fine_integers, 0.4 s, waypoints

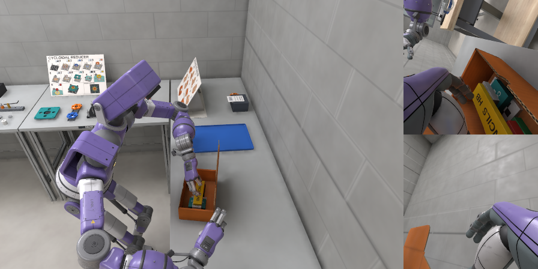R 525 -288 251, 18 91 -38, 48 26 84, 52, tips 15 14 124, 23 80 125, 6 80 125, -10 40 66. L 435 -11 90, 50 -5 -87, 3 100 -5, 73, tips 15 -3 125, 24 -90 125, 6 -91 126, -10 -40 66. Base. Camera 535 -869 1093, -8 78 -62, 99 10 0
52483,-28795,25067,-7787,-23890,-16670,5176,1504,1362,12415,2346,8048,12514,626,8027,12516,-981,4024,6621,43505,-1120,8991,189,26179,-688,7278,1511,-266,12451,2355,-9031,12535,646,-9056,12554,-1012,-4048,6579,0,0,0

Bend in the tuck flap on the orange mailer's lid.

51823,-21091,24122,-7641,-23403,-15954,5181,1514,1372,12418,2345,8061,12515,624,8110,12526,-979,4024,6629,43516,-1191,6566,189,26181,-685,7275,1514,-274,12453,2356,-9048,12534,646,-9073,12555,-1010,-4047,6588,0,-1,0
